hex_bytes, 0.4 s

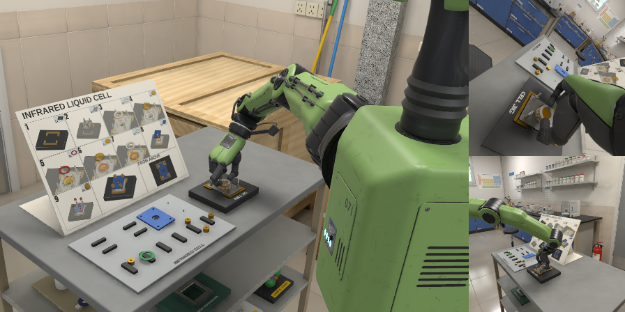R 14 621 1145, -5 100 4, -63 0 -77, 15, tips 17 26 107, 18 67 108, 6 45 63, -10 43 56. Base. Camera 658, 3 42 91, 100 -7 0

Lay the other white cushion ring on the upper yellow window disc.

800800800800800800C9A7FA7BB80E7FE85B80D800800800800800800800800800
